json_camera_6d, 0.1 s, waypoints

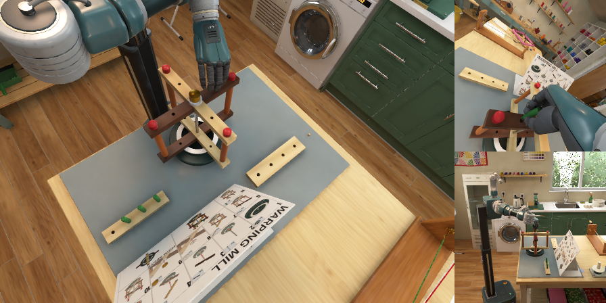R -27 -189 581, -9 49 86, 33 83 -45, 4, tips 12 39 124, 22 56 126, 5 60 127, -13 69 122, -28 71 109. Base. Camera 726, 9 -41 -91
{"arm": {"position": [-0.027, -0.189, 0.581], "rotation": [0.942, -0.243, 0.233, 0.325, 0.834, -0.445], "gripper": 0.004, "thumb": [0.012, 0.039, 0.124], "index": [0.022, 0.056, 0.126], "middle": [0.005, 0.060, 0.127], "ring": [-0.013, 0.069, 0.122], "little": [-0.028, 0.071, 0.109]}, "base": [0.000, 0.000, 0.000]}

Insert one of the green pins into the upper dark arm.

{"arm": {"position": [-0.028, -0.187, 0.585], "rotation": [0.942, -0.244, 0.232, 0.325, 0.836, -0.441], "gripper": 0.000, "thumb": [0.013, 0.053, 0.119], "index": [0.021, 0.050, 0.124], "middle": [0.005, 0.049, 0.122], "ring": [-0.013, 0.069, 0.122], "little": [-0.027, 0.071, 0.109]}, "base": [0.000, 0.000, 0.000]}
